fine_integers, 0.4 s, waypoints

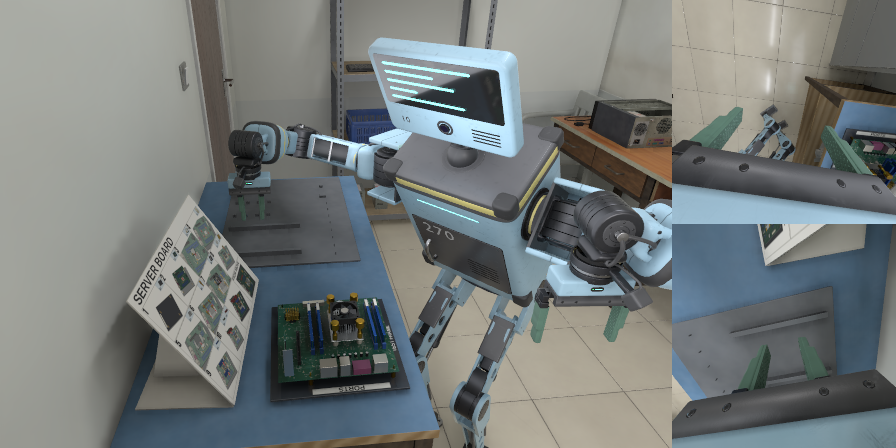R 408 -474 144, 1 0 -100, 78 -63 0, 40. L 380 379 225, -1 0 -100, 71 -71 -1, 110. Base. Camera 1066 520 751, -62 -62 -48, -71 71 -1
40790,-47363,14380,28357,13477,112,4018,38043,37900,22512,-28965,-11986,118,11000,0,0,0

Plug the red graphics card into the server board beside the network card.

33485,-60552,13233,28352,13303,41,4018,38037,37906,22502,-28956,-11982,119,11000,-18,-11,-3
